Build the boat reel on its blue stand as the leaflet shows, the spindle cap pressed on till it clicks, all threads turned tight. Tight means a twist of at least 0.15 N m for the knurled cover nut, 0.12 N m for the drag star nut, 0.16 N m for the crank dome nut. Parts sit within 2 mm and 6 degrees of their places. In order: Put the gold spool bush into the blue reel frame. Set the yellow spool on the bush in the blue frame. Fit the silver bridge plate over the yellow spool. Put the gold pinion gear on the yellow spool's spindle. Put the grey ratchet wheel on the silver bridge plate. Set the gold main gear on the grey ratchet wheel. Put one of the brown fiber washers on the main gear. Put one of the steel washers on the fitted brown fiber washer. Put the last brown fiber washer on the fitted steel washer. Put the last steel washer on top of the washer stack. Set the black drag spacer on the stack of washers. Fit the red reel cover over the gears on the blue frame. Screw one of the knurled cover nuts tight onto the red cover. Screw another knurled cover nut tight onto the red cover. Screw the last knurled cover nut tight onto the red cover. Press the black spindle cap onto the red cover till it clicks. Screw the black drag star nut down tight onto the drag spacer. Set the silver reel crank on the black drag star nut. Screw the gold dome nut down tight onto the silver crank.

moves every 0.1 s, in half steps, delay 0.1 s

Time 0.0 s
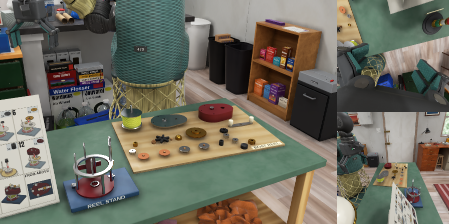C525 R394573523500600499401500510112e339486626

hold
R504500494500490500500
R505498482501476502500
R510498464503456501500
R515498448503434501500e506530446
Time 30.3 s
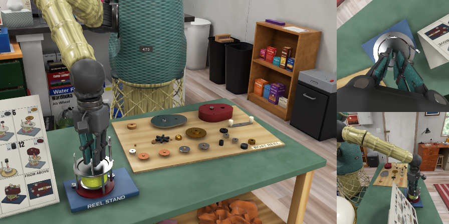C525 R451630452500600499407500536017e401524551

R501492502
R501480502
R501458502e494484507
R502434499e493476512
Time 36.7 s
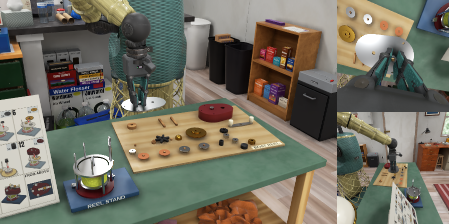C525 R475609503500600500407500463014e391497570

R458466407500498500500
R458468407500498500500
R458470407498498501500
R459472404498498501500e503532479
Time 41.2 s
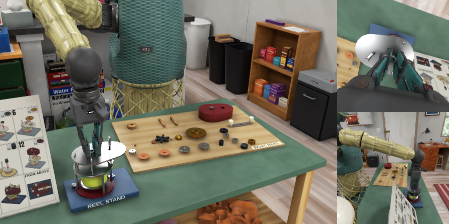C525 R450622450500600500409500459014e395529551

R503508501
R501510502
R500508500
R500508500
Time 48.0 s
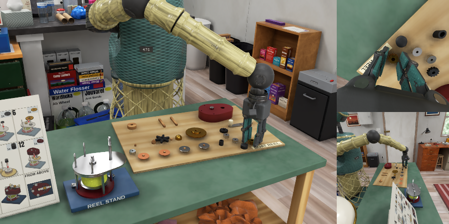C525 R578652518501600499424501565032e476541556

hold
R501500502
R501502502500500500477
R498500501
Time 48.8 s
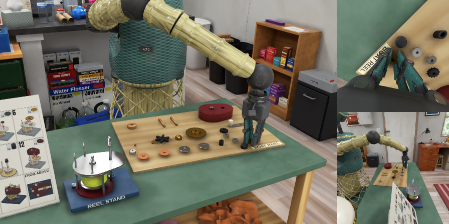C525 R578652518501600499424501566016e475542556

hold
hold
R500488500
R500472500
R494444496500498500500
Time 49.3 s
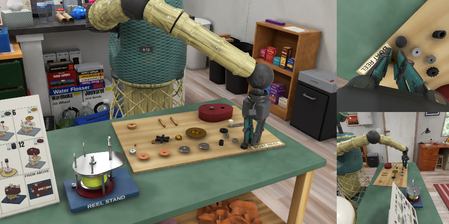C525 R578651518501600499424501566016e475542556

R483424492e473460499
R462416480501496502500
R443420469
R430430460502496499500e430458489
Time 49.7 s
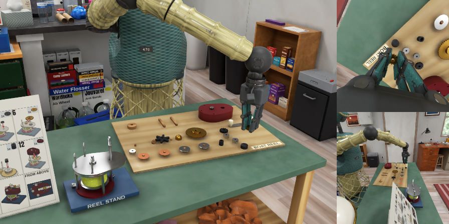C525 R572635515500600499423501564016e470533556

R422440457502494499500e425466487
R414450454501494502500e423472488
R412456455501494502500e424476489
R412462453e425480491
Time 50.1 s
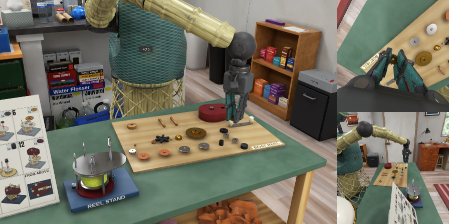C525 R555623506501600499421501561016e454525554

R410466450501496502500e426482493
R407468449501494502500e429486494
R408470451500494500500e429486496
R408474451500496500500e429492496
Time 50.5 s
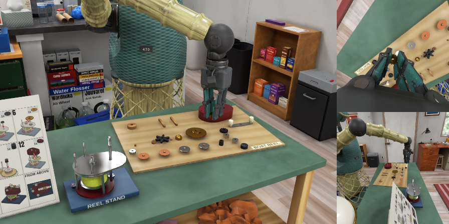C525 R535616495501600500418501558016e438521552

R408472451500496500500e432494497
R408474451501494502500e436496500
R410472450e438498500
R410472450500496500500e439498502
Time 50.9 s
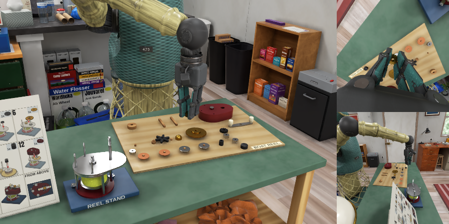C525 R513609483500600500416500555016e419519552

R408474451500494500500e442500503
R408474451e444502504
R408474451499496503500e449502504
R408474451499494503500e451504503
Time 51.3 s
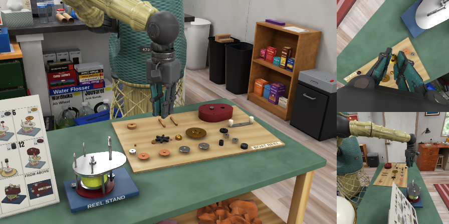C525 R493603472500600500414500552016e407519553

R408476451500494500500e453506504
R407480449500496500500e457510503
R407486449500496500500e461514501
R407494449498496501500e462514500
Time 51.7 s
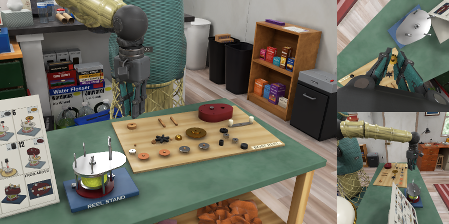C525 R472599462501600500412500548016e397522554

R407504449499494503500e466522498
R412522451e471530494
R422544457500496500500e473538490
R449566471498496501500e480540490
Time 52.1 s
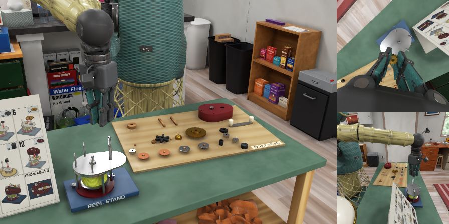C525 R455602453500600500411500546016e391526553

R473574486498496501500
R494562496
R500538500
R502516504
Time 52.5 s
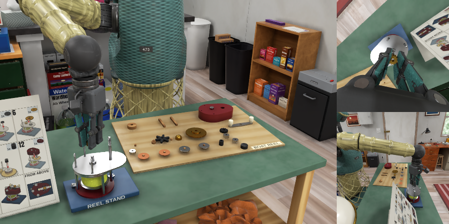C525 R450616450500600500410500543016e389534551

R501504502
hold
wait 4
R500502500
R500504500
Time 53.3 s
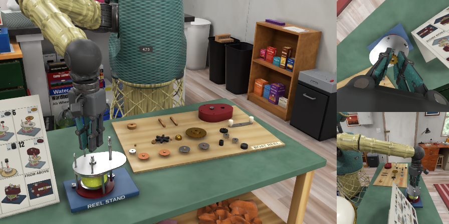C525 R450617450500600500410500544016e389534550

R500508500
R500510500
R501510502
R501508502
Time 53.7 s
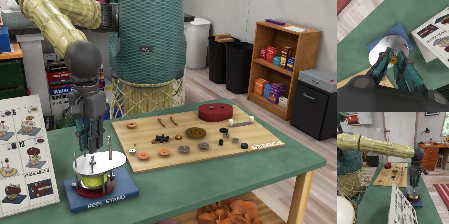C525 R450619450500600500410500544016e389535550

R500508500
R500510500
R500510500
R500508500
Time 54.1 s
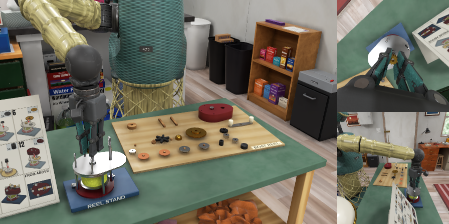C525 R450621450500600500410500544016e389536550

R501508502
R501508502
R500506500
R500504500
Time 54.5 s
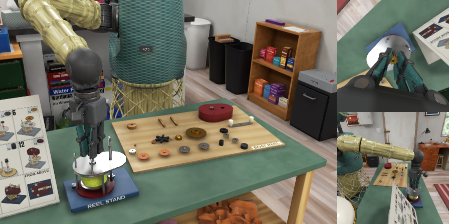C525 R450623450500600500410500544016e389536550

R502504499
R503504501
R501504502
R500506500e496508500
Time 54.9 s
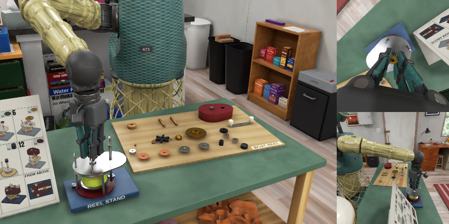C525 R450624450500600500410500544016e389537549

R500508500e495512498
R500510500
R501508502
R501506502
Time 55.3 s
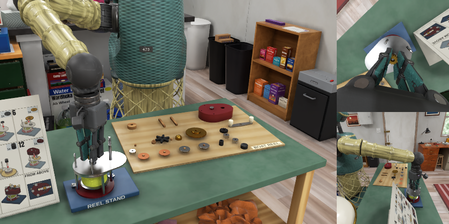C525 R450626450500600500410500544016e388539549

R500508500
R500506500
hold
R501498502500500500510
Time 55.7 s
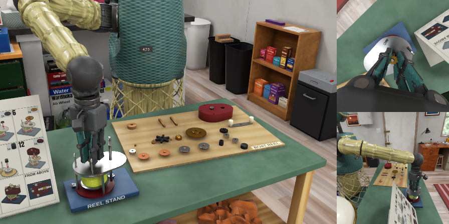C525 R450628450500600500410500544016e388539549

R501500502500500500509
hold
R500500500
hold
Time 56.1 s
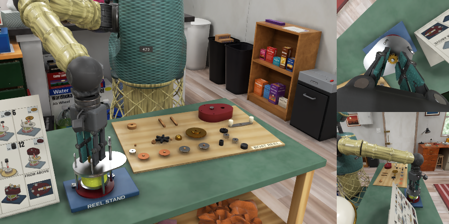C525 R450628450500600500410500544025e388539549

hold
hold
R502486499
R502470499
R501442502
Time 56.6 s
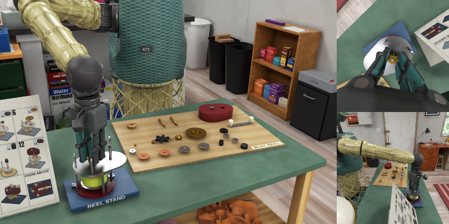C525 R450627450500600500410500544025e389539549

R502422504e497466512
R508406507e498462514
R519404517e503454516
R544422537e509450518
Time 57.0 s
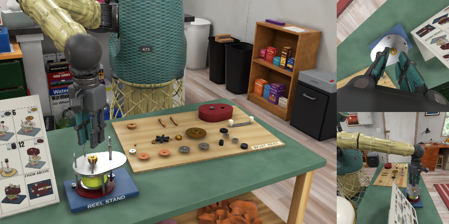C525 R450612450500600500410500544025e388532551

R567446557500500500503e510452517
R578474567e513460514
R582492570e516468510
R583506572e519476507
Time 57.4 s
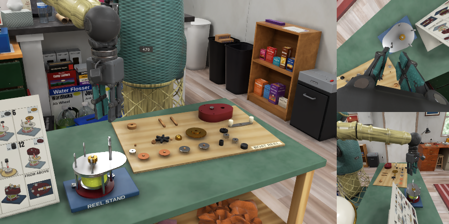C525 R465599463500600499410500544028e391520556

R584510571e524480504
R583516572e528482502
R583520572e530486499
R582522570500500500503e534490497
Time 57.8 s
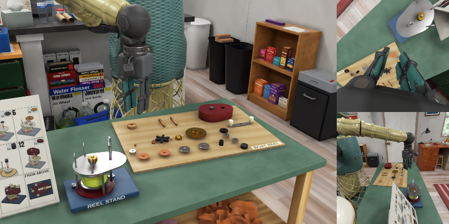C525 R483602478500600499410500544028e397516556

R582524570e539490497
R580524571e541490498
R580524571e546492498
R579524569e550494498
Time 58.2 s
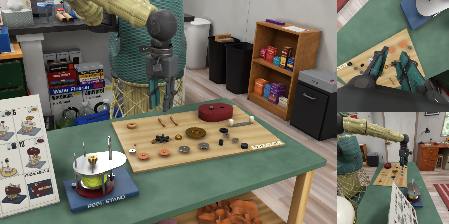C525 R499607491499600499410500544031e403514556

R581526568e552494498
R582524570502500499503e556494498
R582524570e559496499
R579526569e560498500
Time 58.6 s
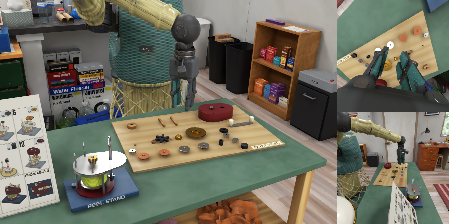C525 R516612505500600499410500544032e415512556

R579530569e563500501
R579532569e565504502
R578536567e567508501
R576542566e569512501
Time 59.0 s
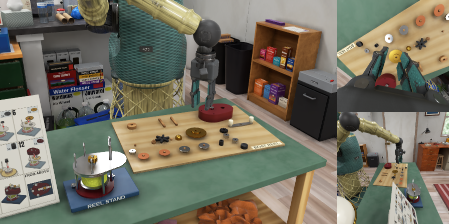C525 R536619522500600500410500544034e433512556

R574550562499502498503e572516502
R568560559e572522502
R560568551e568530499
R545574539e557536495
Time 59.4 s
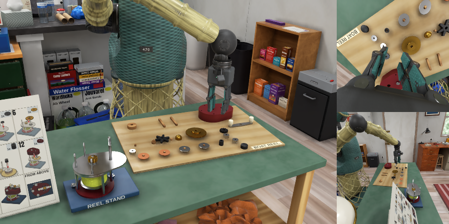C525 R550629534500600499410500545037e445515556

R530576526e543538493
R512560512
R503538505
R500516500
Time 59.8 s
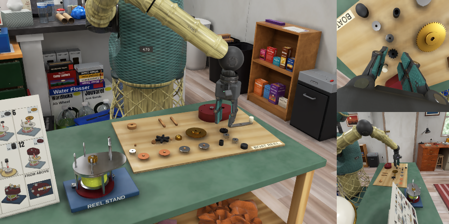C525 R557645539500600499410500544037e456523555

hold
hold
hold
R498506501
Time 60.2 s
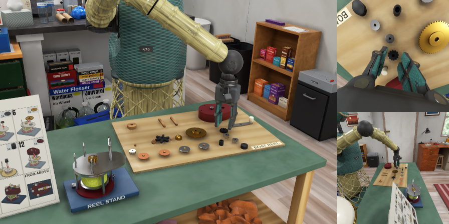C525 R557646540500600499410501544037e456524555

R500514500
R500522500
R500526500
R500520500
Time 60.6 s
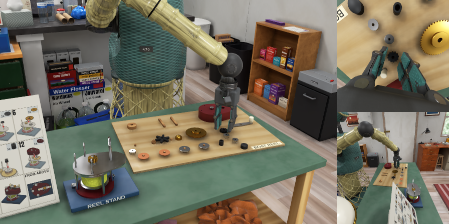C525 R557650539500600499410501544037e457525555

R500512500
Re496508495
R500502500
hold
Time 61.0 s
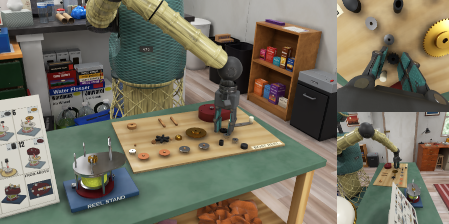C525 R557652539500600499410501544037e457527554

R500500500500500500476
hold
hold
hold
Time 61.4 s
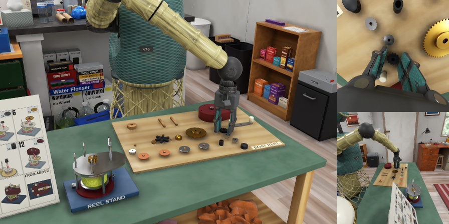C525 R557653539500600499410501544037e457527554

hold
hold
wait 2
R500486500
R500468500
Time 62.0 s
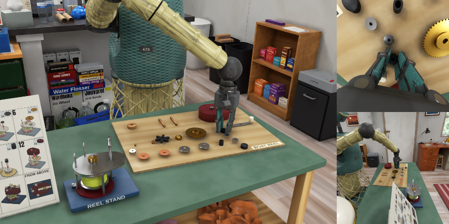C525 R557653539500600499410501544021e457527554

R497442499
R494422496e471462509
R480410481503504501500e454460506
R461412465503506501500e443460505
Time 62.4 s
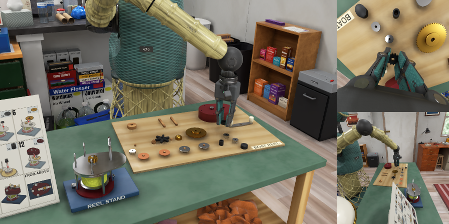C525 R556641539501600499410501544021e454521556

R446420451500506500500e433464503
R436432444500504500500e429474500
R432442435500504500500e429480500
R428452432501506502500e433486499
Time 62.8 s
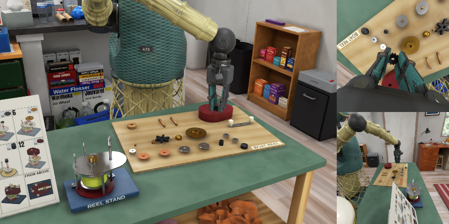C525 R545624530501600499412501548021e440513556

R425460431501506502500e435492498
R423462430501506502500e436494500
R422466429500506500500e438496500
R422468429498506501500e440498500
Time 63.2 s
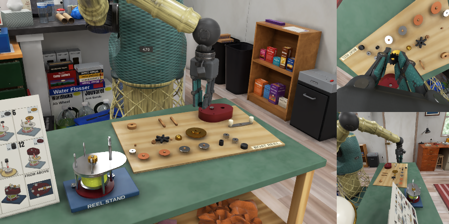C525 R529615515500600500414500552021e425511556

R422472429498506501500e445502500
R422472429e447504501
R422472429501504502500e453504503
R420472429501506502500e456506501
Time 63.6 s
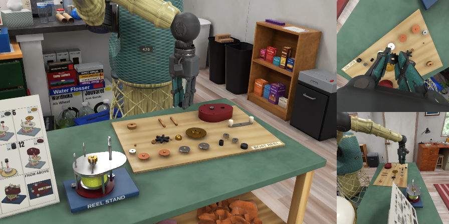C525 R512608499501600500416501555021e412512556

R422472429500506500500e458508500
R422474429498506501500e461508501
R422476429498506501500e467510500
R422478429498506501500e471512498
